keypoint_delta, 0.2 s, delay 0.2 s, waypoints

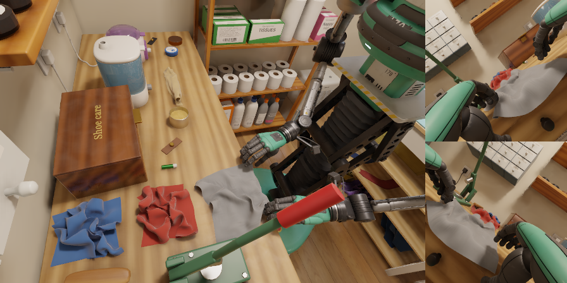R 198 606 402, -54 77 -32, -67 -63 -40, 66, tips 15 6 124, 21 87 125, 4 87 125, -13 88 122, -27 90 109. L 250 609 233, -63 78 -1, 78 63 1, 65, tips 15 -7 124, 21 -87 125, 4 -87 125, -13 -88 122, -27 -90 109. Base. Camera 614, 7 78 63, 100 -10 0

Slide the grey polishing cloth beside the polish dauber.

R497502498497497498503502502t500502500i500498500m500500500r500498500l500498500 L501502501484492500496491500t500498500i500501500m500499500r500504500l500504500 B500500500
